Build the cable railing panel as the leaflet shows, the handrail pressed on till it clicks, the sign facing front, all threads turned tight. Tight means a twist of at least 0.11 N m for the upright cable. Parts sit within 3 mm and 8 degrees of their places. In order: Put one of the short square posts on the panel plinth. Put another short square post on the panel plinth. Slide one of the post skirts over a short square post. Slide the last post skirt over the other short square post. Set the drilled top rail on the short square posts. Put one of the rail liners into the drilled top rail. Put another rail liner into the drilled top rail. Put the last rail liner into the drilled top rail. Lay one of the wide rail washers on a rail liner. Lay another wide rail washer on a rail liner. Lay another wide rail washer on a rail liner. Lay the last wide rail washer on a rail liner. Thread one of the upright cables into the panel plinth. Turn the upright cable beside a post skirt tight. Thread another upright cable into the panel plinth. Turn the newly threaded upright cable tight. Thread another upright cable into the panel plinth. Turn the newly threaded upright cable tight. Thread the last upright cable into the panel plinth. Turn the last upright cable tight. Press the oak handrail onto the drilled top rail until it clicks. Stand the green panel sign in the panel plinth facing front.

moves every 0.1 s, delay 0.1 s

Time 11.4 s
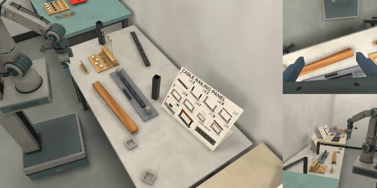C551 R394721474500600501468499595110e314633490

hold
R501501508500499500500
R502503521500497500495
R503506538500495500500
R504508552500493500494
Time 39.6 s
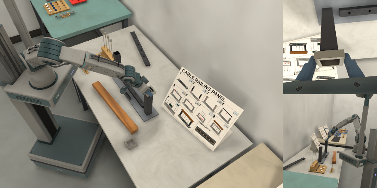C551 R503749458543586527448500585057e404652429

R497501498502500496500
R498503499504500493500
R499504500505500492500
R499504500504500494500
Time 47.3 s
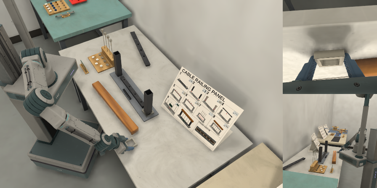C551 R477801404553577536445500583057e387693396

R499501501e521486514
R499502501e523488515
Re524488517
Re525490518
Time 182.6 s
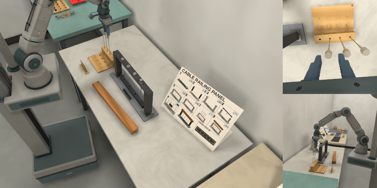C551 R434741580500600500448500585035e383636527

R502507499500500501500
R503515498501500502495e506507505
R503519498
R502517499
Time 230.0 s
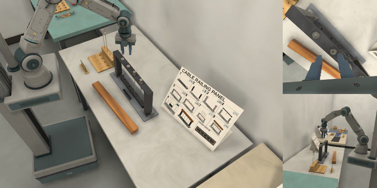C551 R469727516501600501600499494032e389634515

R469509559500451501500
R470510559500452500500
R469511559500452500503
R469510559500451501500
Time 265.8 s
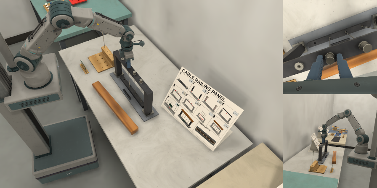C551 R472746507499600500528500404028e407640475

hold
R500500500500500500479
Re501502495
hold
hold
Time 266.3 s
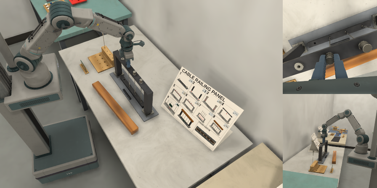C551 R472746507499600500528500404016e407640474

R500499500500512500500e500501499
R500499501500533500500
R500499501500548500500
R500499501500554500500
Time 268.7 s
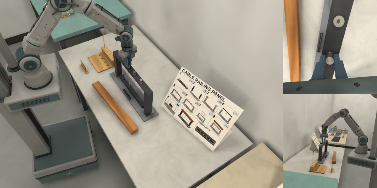C551 R473746507499600500574500567016e400639508

R500500500499554500500
R500500500499554500500
R500500500499554500500
R500500500500555500500
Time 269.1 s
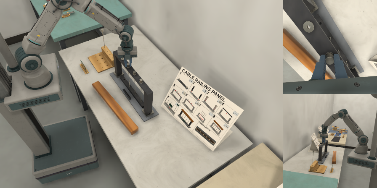C551 R473746507499600501600501495016e399641515

R500500500500549499500
R500500500499539500500
R500500500499531500500
R500500500500529500500
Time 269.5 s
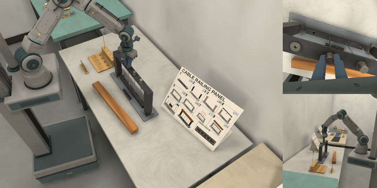C551 R473746508499600501577501436016e399644521

R500500500500525499500
R500500500500517499500
R500500500500511500500
R500500500500495500500
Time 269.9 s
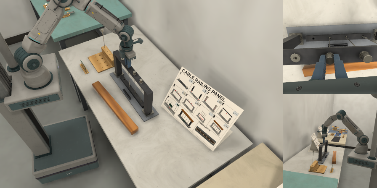C551 R473746508500600501554501416016e398645524

hold
hold
hold
hold
R500500500500505500500
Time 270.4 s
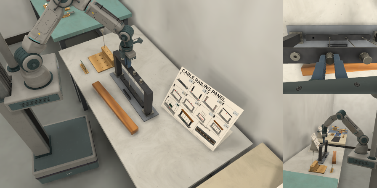C551 R473746508500600501559501419016e398645524

R500500500500511500500
R500500500500514500500
R500500500500513500500
R500500500500508500500
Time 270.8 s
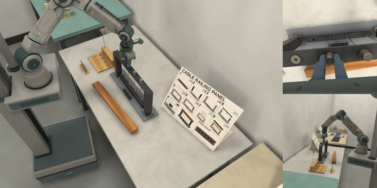C551 R473746508500600501549501413016e398646525

hold
hold
R500500500500501500516
hold
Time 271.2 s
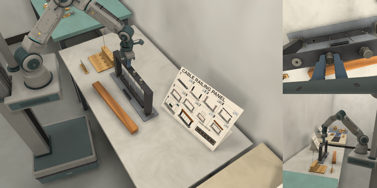C551 R473746508500600501543501410016e398646525

hold
hold
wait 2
R500486500
R498472503500496500500
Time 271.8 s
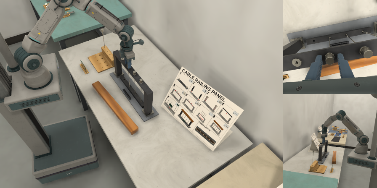C551 R473746508500600501542501409032e398646525

R492461514500480500500
R485459527500463500500
R479464539500451500500
R474474545499447500500
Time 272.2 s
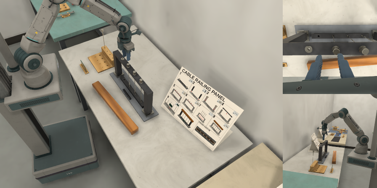C551 R470732513500600501565501424032e390639523

R471485551499446500500
R469492556500447501500
R469498558500447501500
R469503558500447500500
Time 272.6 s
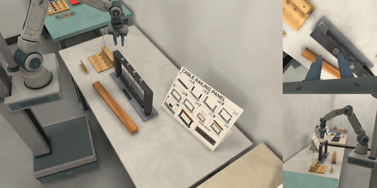C551 R457724534500600500600500492032e379631520

R470507559500446500500
R470510559500446501503
R472512558500446501500
R473514557500447501500
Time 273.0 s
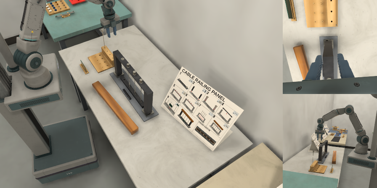C551 R444726558500600500577500564035e374630523

R473515556501446501500
R472517555501446501500e502513520
R472519554501447500500
R473520552500450500500
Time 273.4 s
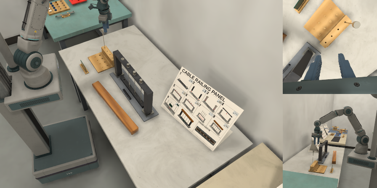C551 R433733581499600500509500600035e375634530

R478516541500460500500
R484512529501472500500
R491506515501485500500
hold
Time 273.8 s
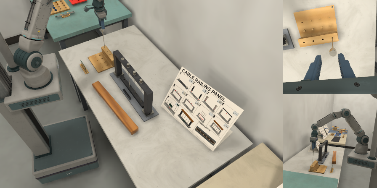C551 R423740598500600500452500588035e376640537

hold
hold
hold
hold
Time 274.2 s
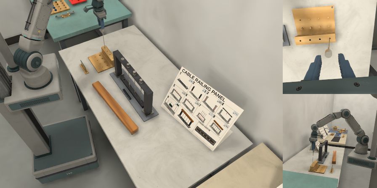C551 R422740600499600500448500585035e376641538

hold
R500500499
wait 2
R501508498501500501500
R502516498501500501495
R502520498
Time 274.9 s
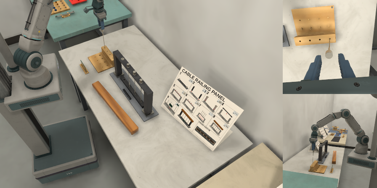C551 R422742599499600501448499585035e377641538

R501517500
R500510500
hold
R500500499
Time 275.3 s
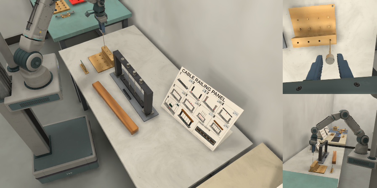C551 R423748599499600501448499585030e378644540

R500500499500500501477
hold
R500500500
hold
hold
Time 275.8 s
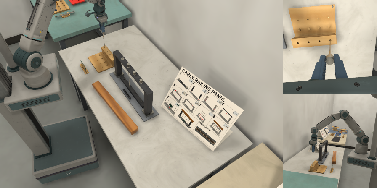C551 R423748599498600501448498585016e379644539

hold
hold
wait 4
R500487500
R500472500
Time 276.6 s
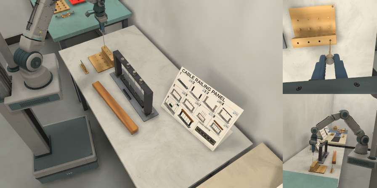C551 R423748599498600501448498585016e379644540

R500453500
R501442498500497499500
R505440491500482499500
R509445482500465500500
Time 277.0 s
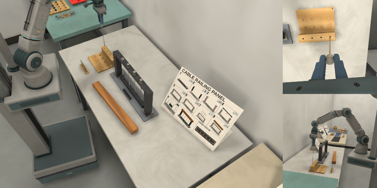C551 R423728598499600501444498583016e376638534

R514452475500454501500
R516457471499450500500
R519461465499448499500
R522463459500448500500
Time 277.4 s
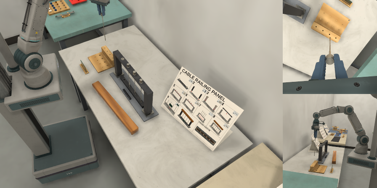C551 R429708588498600500405498531016e376631523

R526466452500448500500
R528470448500447500500
R527475446499447499500
R527479445500448499500
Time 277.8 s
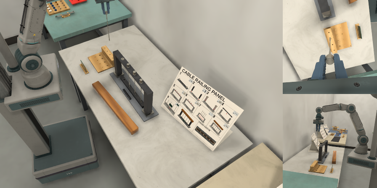C551 R440695568499600500410499457016e378626510

R528485443500448500500e499494476
R528491442500447500500
R528497442500448499500
R527501444500451499500
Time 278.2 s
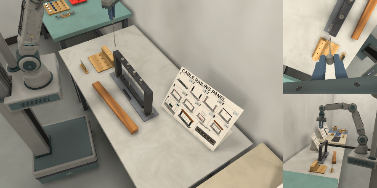C551 R452689545500600500464500407016e378624499

R522504455500460500500
R515505469499471500500
R508503484499484500500
hold
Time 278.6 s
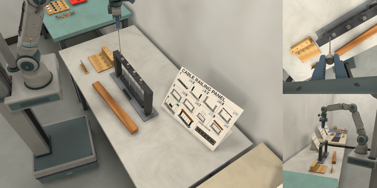C551 R460691528500600500514500401016e381624492

hold
hold
hold
R502501495
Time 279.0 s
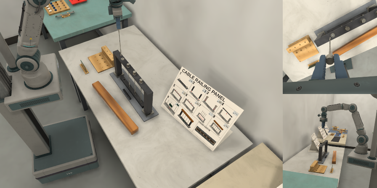C551 R460691527500600500516500401016e381624491

R505503490501500500500
R505506489
R504508492
hold
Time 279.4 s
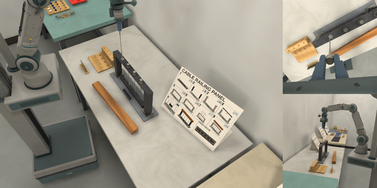C551 R462693524500600501516501401016e382624490

hold
hold
R500500500
R500502500
R500504500
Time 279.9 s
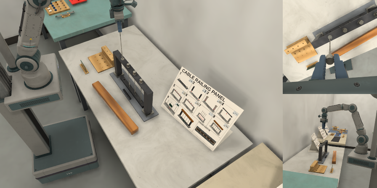C551 R462694524500600501516501401016e382624490

R500505500
R500505500
R500505500
R500505499
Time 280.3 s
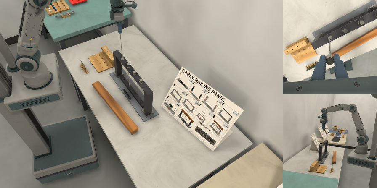C551 R462696524500600501516501401016e383624490

hold
hold
hold
R500510500
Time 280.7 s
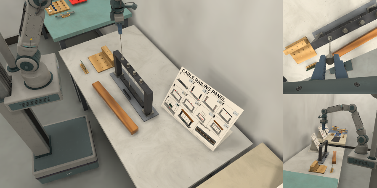C551 R462697524500600501516501401016e383624490

R500521500
R500529500
R500532500
R499538500
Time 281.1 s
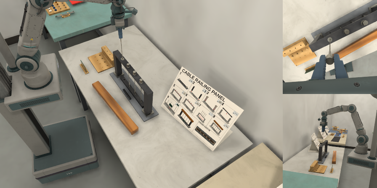C551 R463706524500600501516501401016e384625490

R499545500
R500549500
R500548500
R500541500
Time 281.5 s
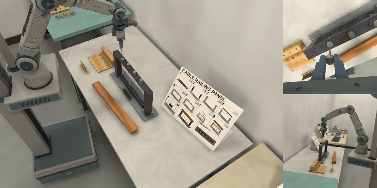C551 R463725524500600501516501401016e390628491

R499531500
R500516500
R499506500
hold
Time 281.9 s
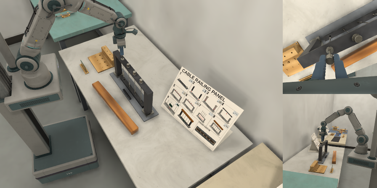C551 R463736524500600501516501401016e395631492

R500499500
R501500500
R500505500
R500511500
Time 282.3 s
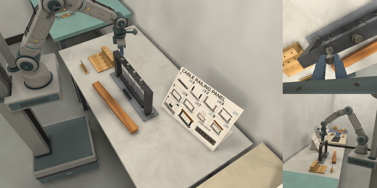C551 R463736524500600501516501401016e395631492

R500515500
R500515500
R500509500
R500503500
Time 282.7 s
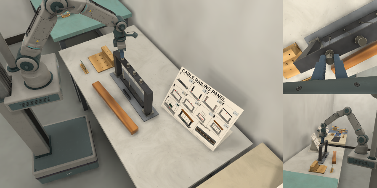C551 R463742524500600501516501401016e398633493

hold
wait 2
R499502500
R499504500
R500505500
